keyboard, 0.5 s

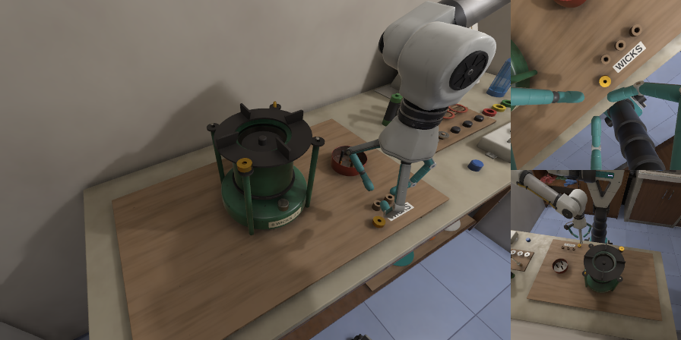R 239 423 334, 0 100 0, 71 0 -71, 38, tips 0 -25 168, 22 12 167, -22 13 167. Camera 1322, -3 69 72, 100 5 0

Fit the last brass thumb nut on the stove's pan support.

> d14 f54 w1 q4 x1
